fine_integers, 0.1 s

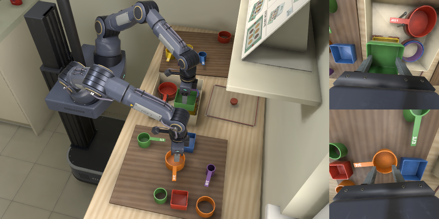R 576 -390 90, 0 0 -100, -19 98 0, 44. L 553 -108 132, 0 0 -100, -2 100 0, 68. Base. Camera 688 -1044 1143, -16 63 -76, 97 25 0
57575,-39021,9015,-2926,31262,-13,4446,55346,-10761,13177,-356,31385,26,6836,0,0,0

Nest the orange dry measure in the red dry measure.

57606,-38833,9002,-2928,31262,-10,4446,55369,-10500,13191,-361,31384,28,7194,-4,-10,-1
